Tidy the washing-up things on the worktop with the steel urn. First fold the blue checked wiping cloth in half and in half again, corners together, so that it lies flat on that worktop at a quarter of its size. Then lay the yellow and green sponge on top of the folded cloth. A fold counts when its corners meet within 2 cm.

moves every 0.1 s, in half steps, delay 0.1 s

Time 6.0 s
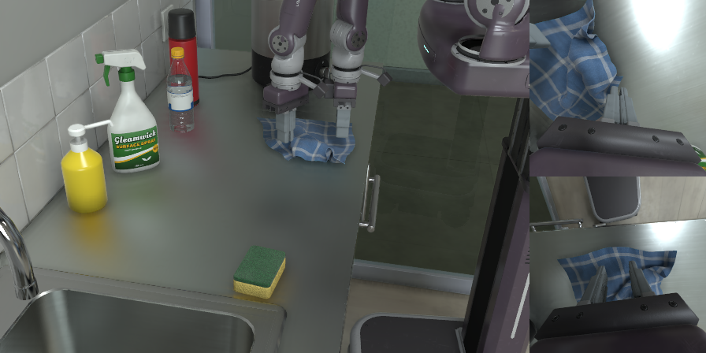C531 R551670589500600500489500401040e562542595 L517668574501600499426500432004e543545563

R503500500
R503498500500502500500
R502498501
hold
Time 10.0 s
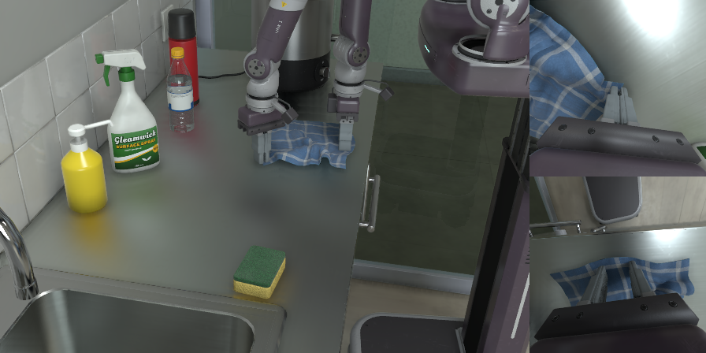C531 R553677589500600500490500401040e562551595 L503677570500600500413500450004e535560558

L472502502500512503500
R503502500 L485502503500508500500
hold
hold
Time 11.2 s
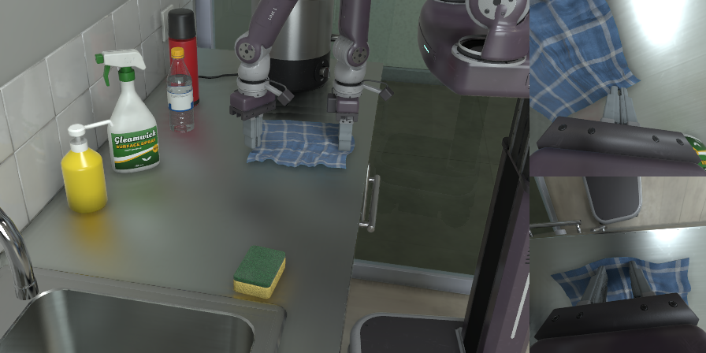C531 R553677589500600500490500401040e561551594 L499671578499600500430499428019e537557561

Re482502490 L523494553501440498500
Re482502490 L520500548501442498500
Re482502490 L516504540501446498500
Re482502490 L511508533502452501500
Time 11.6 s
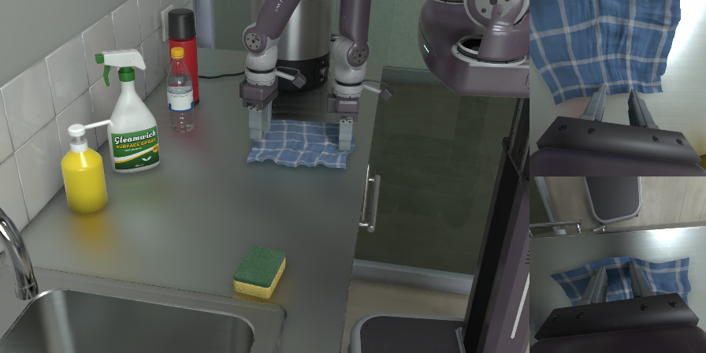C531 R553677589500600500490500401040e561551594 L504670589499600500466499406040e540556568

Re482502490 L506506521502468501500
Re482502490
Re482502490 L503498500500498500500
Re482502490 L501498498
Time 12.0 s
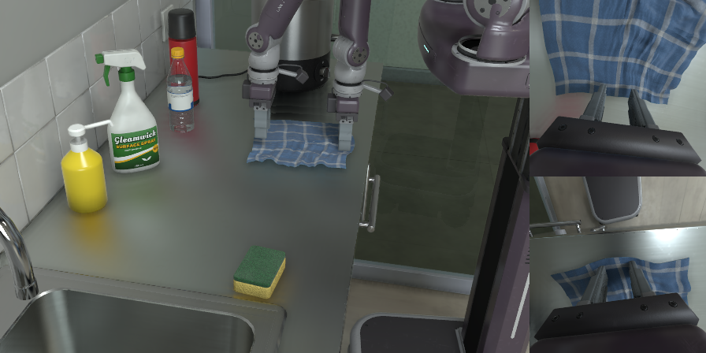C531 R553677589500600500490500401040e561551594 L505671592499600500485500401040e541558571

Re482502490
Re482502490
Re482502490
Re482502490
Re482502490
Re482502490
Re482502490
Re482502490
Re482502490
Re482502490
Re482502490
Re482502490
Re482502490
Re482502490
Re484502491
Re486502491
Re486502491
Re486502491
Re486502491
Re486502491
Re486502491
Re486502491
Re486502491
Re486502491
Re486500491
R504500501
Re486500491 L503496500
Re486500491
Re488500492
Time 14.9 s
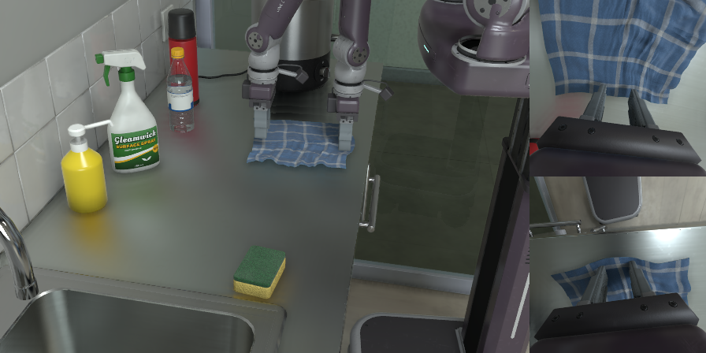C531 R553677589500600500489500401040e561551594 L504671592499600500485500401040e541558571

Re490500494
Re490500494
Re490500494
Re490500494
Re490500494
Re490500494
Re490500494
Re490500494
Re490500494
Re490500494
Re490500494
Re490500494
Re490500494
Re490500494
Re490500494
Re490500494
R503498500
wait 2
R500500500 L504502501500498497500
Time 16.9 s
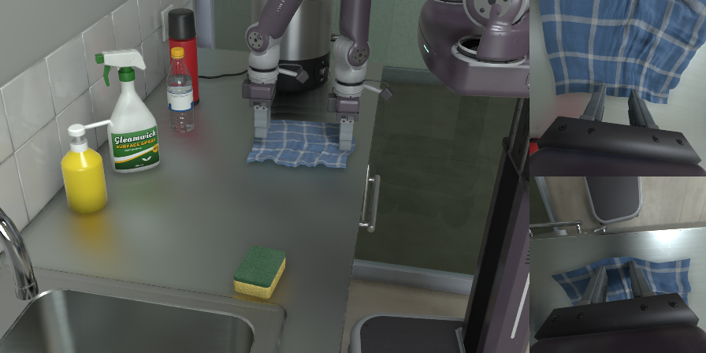C531 R553677589500600500490500401040e561551594 L505671592499600500485500401040e541558571

R500502500 L507512504499494486500
R500504500 L512520508497492476500
L510524506498492477500
L509524505500494484500
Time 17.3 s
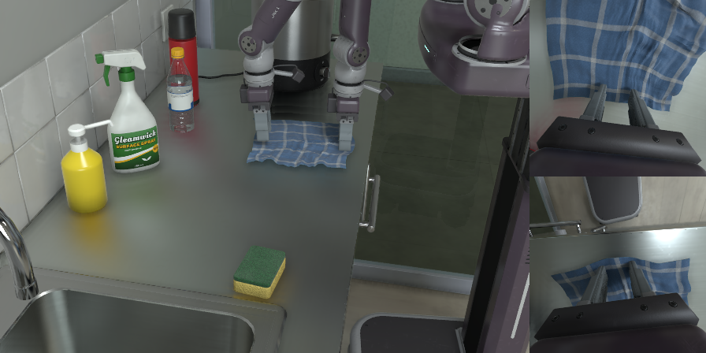C531 R553677589500600500490500401040e561551594 L506674593511599498489499401040e540563571

R503504500 L506520502
L502514501
L503508500500500500500
L503510500
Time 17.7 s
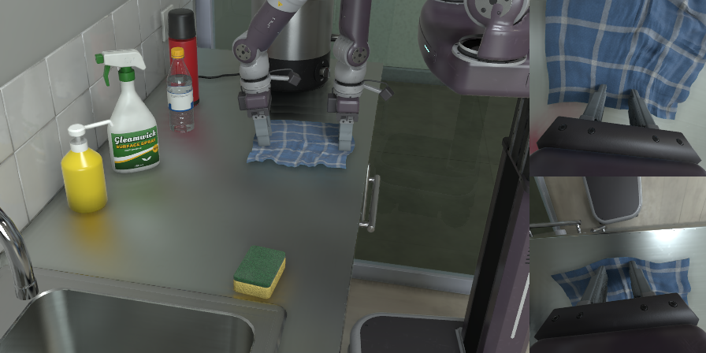C531 R553677589500600500490500401040e562551594 L506677594515599499491500400040e539570571

hold
hold
R502504501500500500490 L504510498500500500490
R502504501500500500490 L504508501500500500490
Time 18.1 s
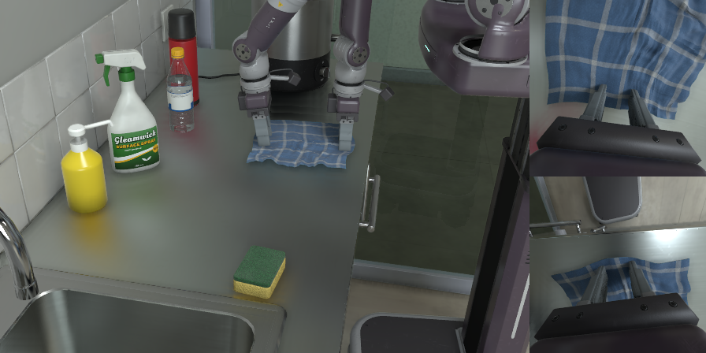C531 R553677589500600500490500401029e562551595 L506677594515599498491500400030e539570571

R502502504500500500490 L505506504501502498490
R502504507500500500490 L505504504501502498490
R504504508500500500490 L505504504500500500490
R505504510500500500490 L505504507500500500490
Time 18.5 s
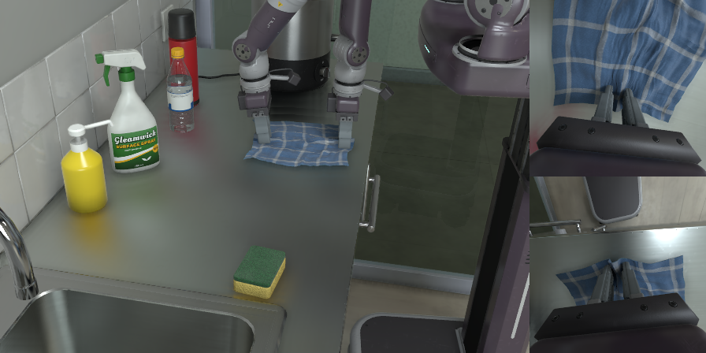C531 R553677590500600500490500401020e562551595 L506677594515599498490500400020e539570571

R505504510500500500491 L505506507501500498493
R505504507501500498495 L506506505501500498495
hold
hold
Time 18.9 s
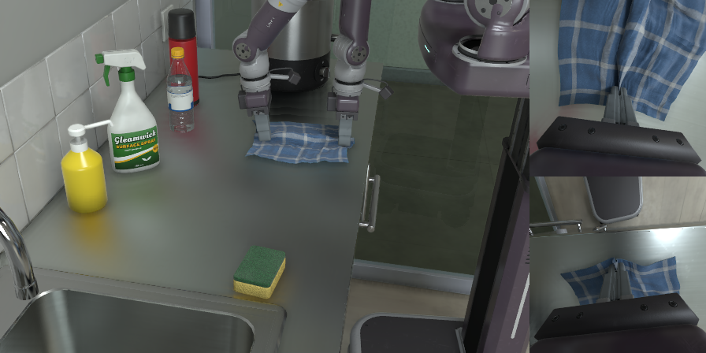C531 R553677591500600500490500401002e562551596 L506677596515599499491500400003e539570572

R502478507500498500500 L503480497499496502500
R501450511500494500500 L500452497498494506500
R491422516500492500500 L490422502499492510500
R485408524500490500500 L484408507501490514500
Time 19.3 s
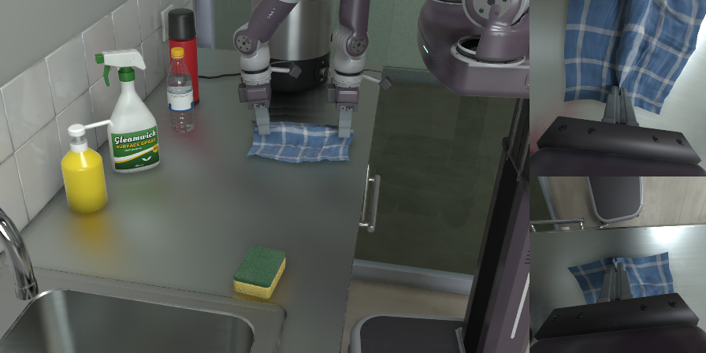C531 R552671592500600500493500400002e563546598 L506671595513599499494499400002e540565572

R474406533502488501500 L471408512501488514500
R464414540503486500500e486424535 L462414517500486516500e505474497
R454432542501486498500 L455432519500486513500
R452452538501486498500 L453450518501486511500
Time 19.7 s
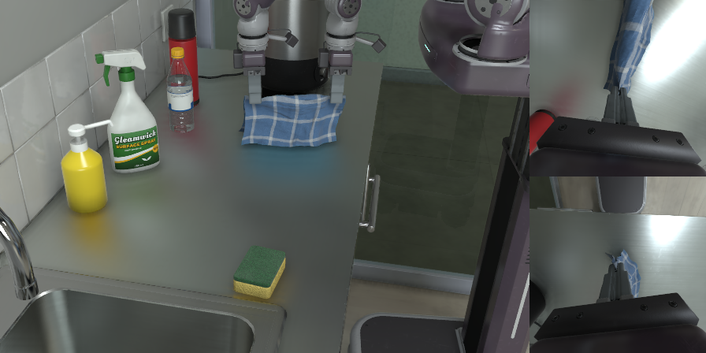C531 R544650601500600500503500400002e564526608 L498651599501600500504500400002e544550571

R456470531500488500500 L458472509501488508500
R466486518502488501500 L470486498500488506500
R486500488503488500500 L489500470500490500500
R502508457503490500500 L504508443500490500500
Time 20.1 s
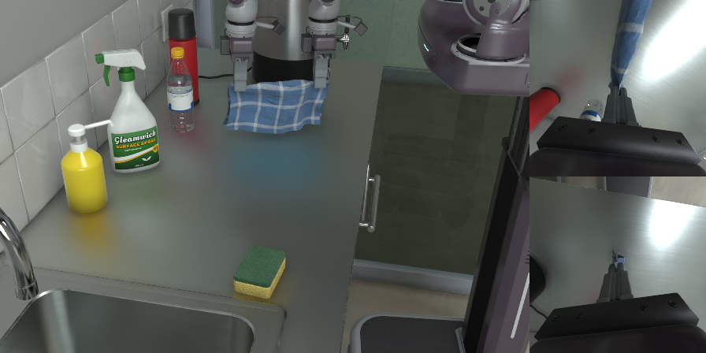C531 R537647605500600500511500401002e563524612 L491647600497600500512500401002e543551570

R511518431 L512518421500494497500
R513526417499498502500 L515524408
R515534408 L516534404500498497500
R515542402 L515540402
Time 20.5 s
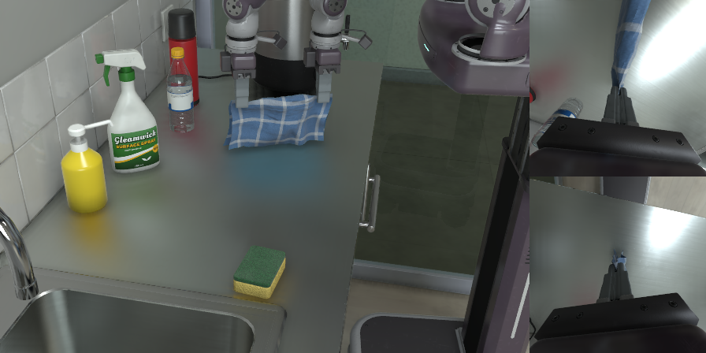C531 R539652588500600501515501401002e563530599 L493653580499600500516500401002e540548560

R515548402 L516546404498500499500
R515552405 L516550406
R514556415 L514554415
R514558425 L514556425
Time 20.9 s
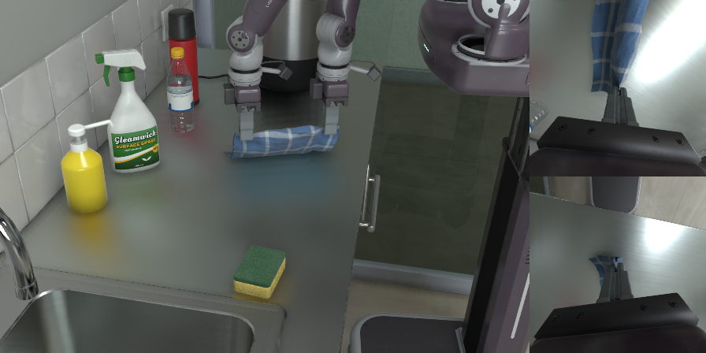C531 R542662570500600501515501401002e563539587 L496662562500600500516500401002e538549552

R510554438 L513552438
R509546452 L509544452
R507536467 L507536467
R505528478 L504526480
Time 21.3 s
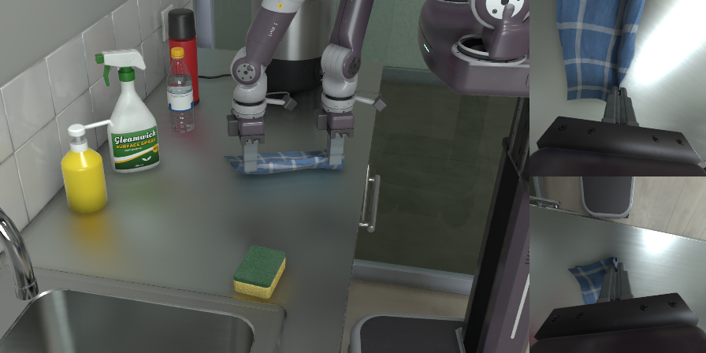C531 R544673557500600501515501401002e564551577 L498673550500600500516500401002e535556545

R503516490 L503514490
R503504497
hold
hold
hold
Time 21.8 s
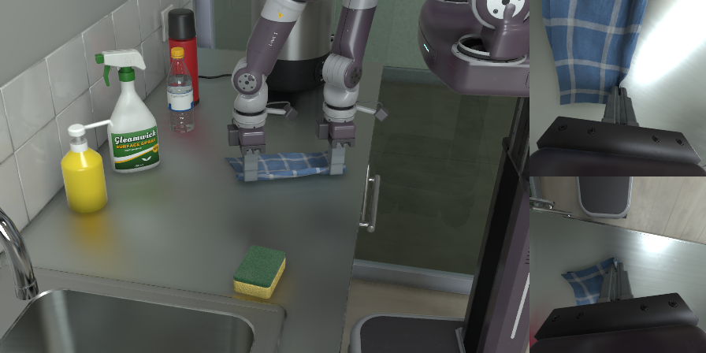C531 R544676555500600500515500401002e565555575 L498676547500600500516500401002e534559543

hold
hold
L502498504
hold
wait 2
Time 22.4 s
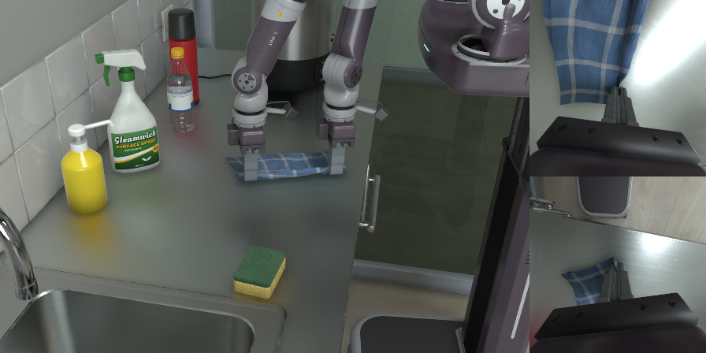C531 R544676555500600500515500401002e565555575 L498676548500600500516500401002e534559543

R502498491500500500528 L503496490500500500528
R506494481500500500538 L505492478500500500538
R507480477 L507480477
R504468480500496500500 L507468480500502500500
R500468497497484503500 L509468484500516503500
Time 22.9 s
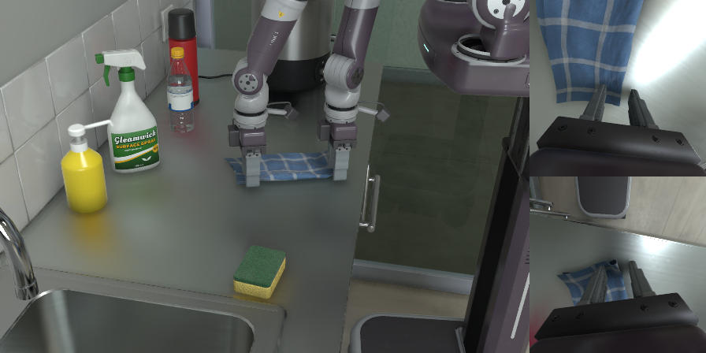C531 R545674552500600500515500401040e566554574 L499674544500600500516500401040e535557541

R496474515495470503500 L510474488503530505500
R488478527493458505500 L513476490505542507500
R481478531492452506500 L519476493504548508500
R474480533492448506500 L531478495505552510500
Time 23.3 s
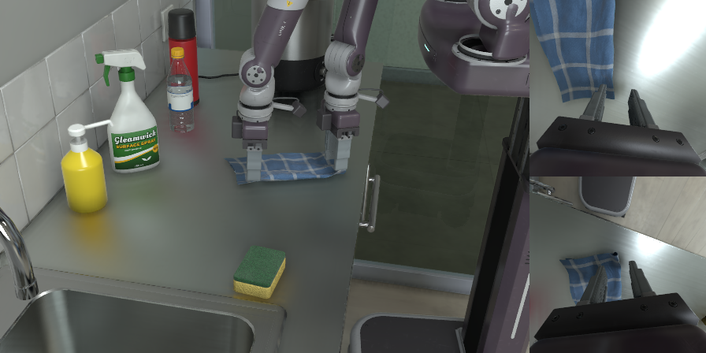C531 R542668554497600496538497408040e565547578 L501668541496600503491503400040e537549537

R470482535490444505500 L540480500508556509500
R468486538489440507500 L543484505508560509500
R465488538489438509500 L545488509507562511500
R462492539489436509500 L545492515507564511500
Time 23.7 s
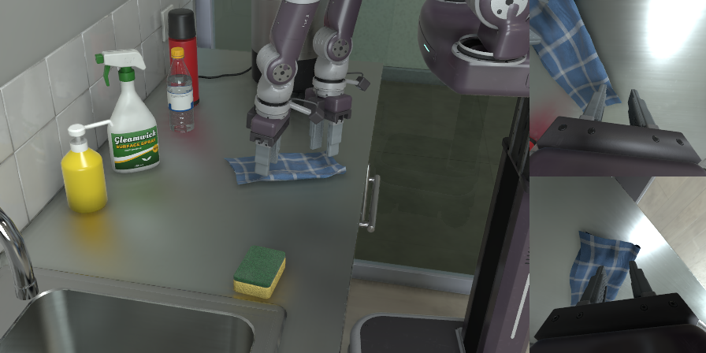C531 R536665561496599487572493431040e562545588 L509665541492599511452506413040e544544534

R461494537491438508500 L546498520508564509500
R460498535491440508500 L541502526508562509500
R459500530491440508500 L534506528508560509500
R459504523491444508500 L526510528506556508500
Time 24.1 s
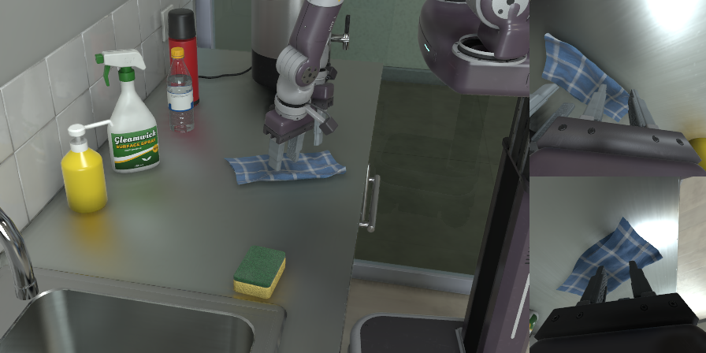C531 R528664568498598479593494465040e560548597 L517664545492598519421505439040e551545533

R462510517491448508500 L519512527506552508500
R472516505492452506500 L512512526506546508500
R482516493493460505500 L509510523505540507500
R493514486496476505500 L506508521503526505500
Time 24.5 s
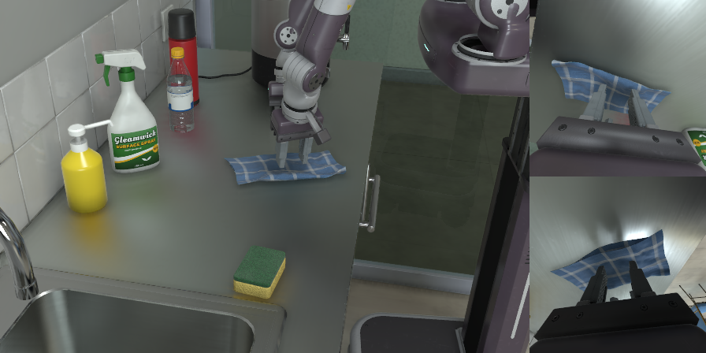C531 R520666571503596473600498504040e556555602 L520667550495596526404502473040e556550534

R500510484497490503500 L503506515
R502504488 L502504510
R503500497500500500500 L502500504500500500500
hold
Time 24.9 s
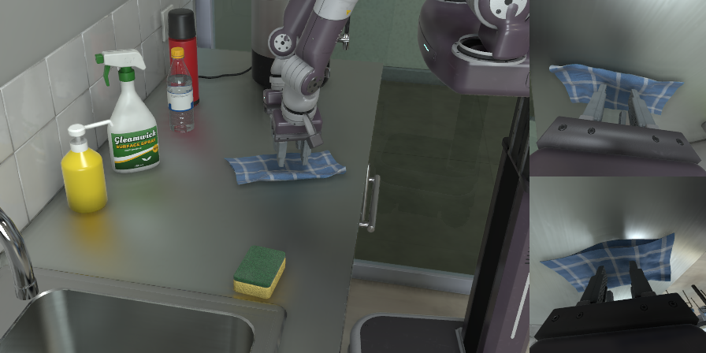C531 R519669568505596471599500515040e555559601 L521669554496596528401500485040e556552535

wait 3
L503498500
hold
L503498500
hold
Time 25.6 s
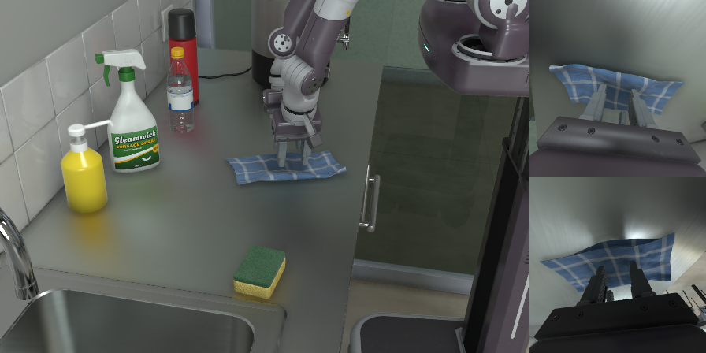C531 R518669568505596471599500515040e555559601 L521669553496596528401500485040e556552535

hold
R499500502 L502500501
R490512502500498500500 L496510505500498500500
R483524504499496502500 L492522506502496501500
R483528504499496502500 L492528506502494501500
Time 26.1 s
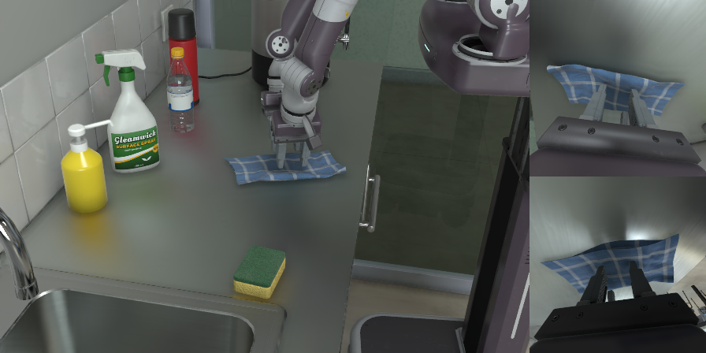C531 R517671569505596472599500516040e554560601 L520671554496596529401500484040e555553535

R489526504500496500500 L495528503
R496520502 L499520502
R502514501 L502514501
R504510501 L503508500
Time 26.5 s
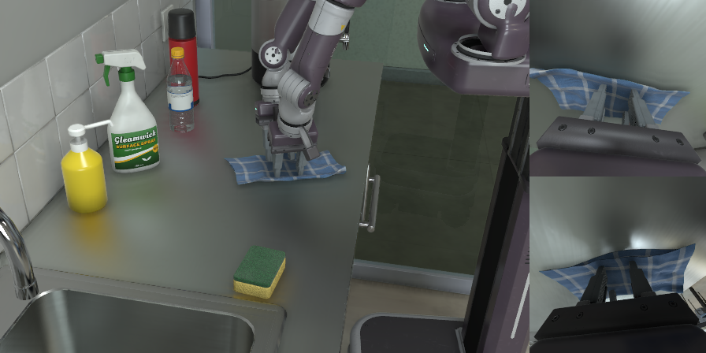C531 R514676569506596471598500518040e552567601 L519676554495596529402500482040e554559535

L504506501
hold
hold
R504508501500500500490 L502506501500500500490
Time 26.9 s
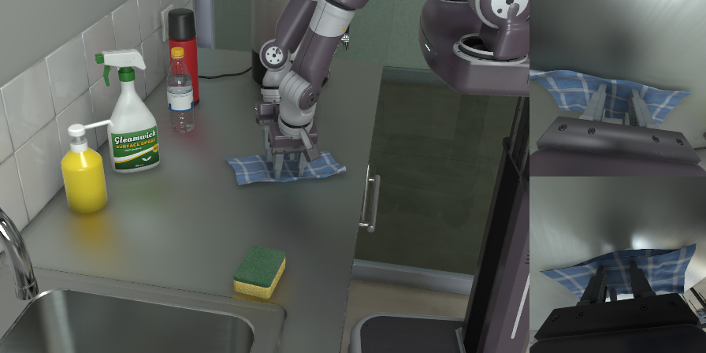C531 R514676569505596471598500518040e552567601 L519676554494596529402500482040e553560535

R506508502500500500490 L504504501500500500490
R509506502500500500490 L506504502500500500490
R510506503498500499490 L507504504500500500490
R512506505498500499490 L510504503500500500490
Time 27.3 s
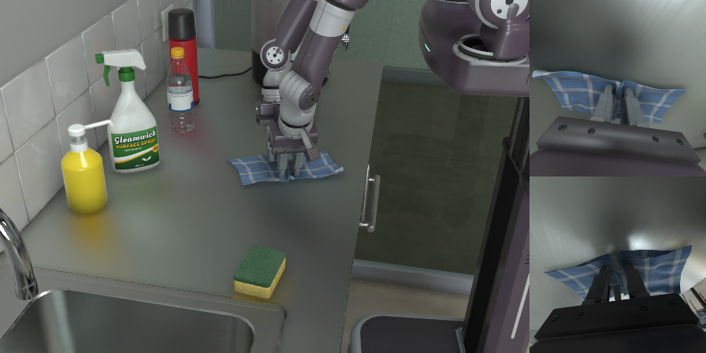C531 R514676569504596471598501518030e552567601 L519676555494596529402500482021e554560535

R515506504 L513504503500500500490
R513504503501500498490 L512504505500500500494
R510506503501500498490 L509504502500500497495
R506506502500500500494
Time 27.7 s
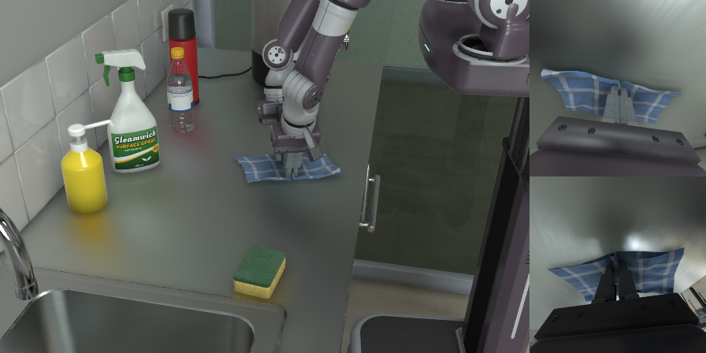C531 R516676569505596471598500518011e553566602 L520676555494596529402499482003e555559536

R506504502500500500495
L506504502500500500500
hold
hold
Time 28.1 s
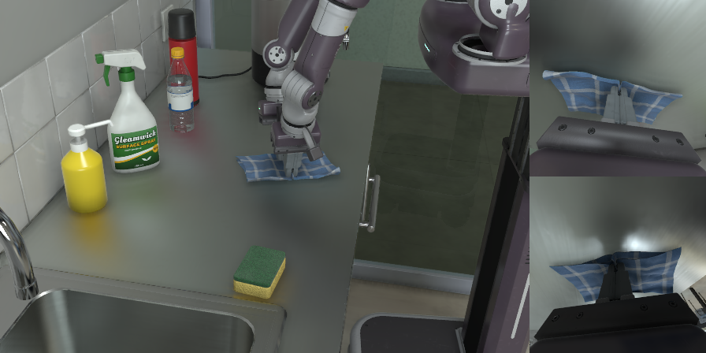C531 R516676569505596471598501519004e553566602 L520676555494596529402500482003e554559536

R513480503502504494500 L513480500501504496500
R526456504503508490500 L524456502502508488500
R546434505504510483500 L541436504504510483500
R569428506505512475500 L563428503505512475500
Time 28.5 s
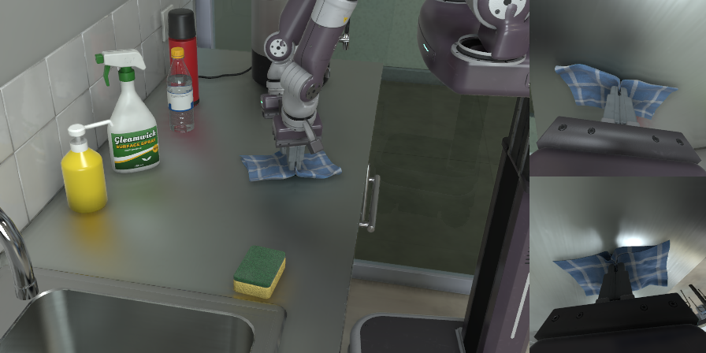C531 R519670570509596472599495515004e554562602 L523671555500595530401505485003e555555536

R584428506506514474500 L577428505505514473500
R593436508505516473500 L586436507505516473500
R597444509505516473500 L591444507505516473500
R600448509504516474500 L593450508504518474500
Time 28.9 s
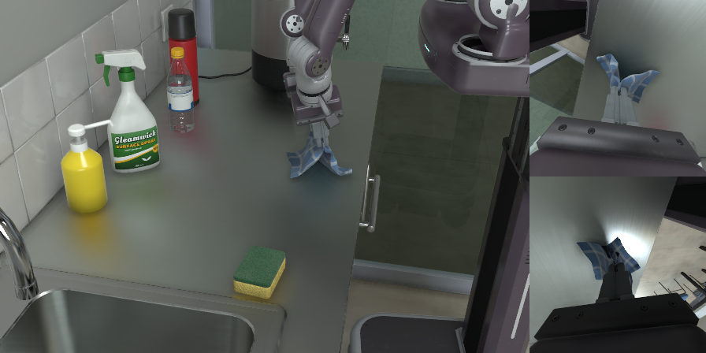C531 R539655571524593474597475502004e561544602 L541655556523592533403525497003e559541535

R606456508502516473500 L596456508502518473500
R609464508502516473500 L600464506502516473500
R606474508500514472500 L599474507502516470500
R600486506500512472500 L594486506500516472500
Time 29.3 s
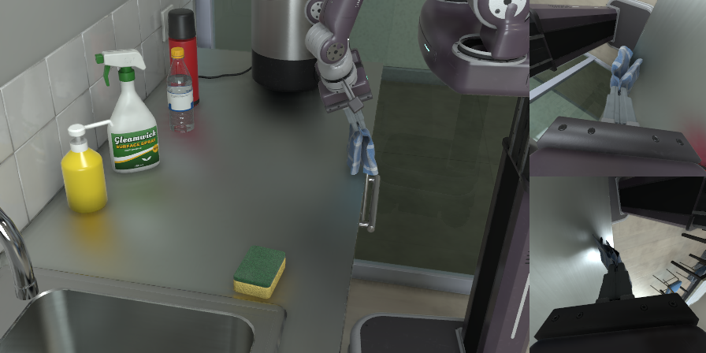C531 R558648573536589472592460492004e567537603 L558648558540586531409540507003e563536536

R587504506501512474500 L581504506499512476500
R570522504498510480500 L564522505500510482500e477524517
R541538504499506489500 L538538501e464536514
R512548505500502497500 L510548501500504497500
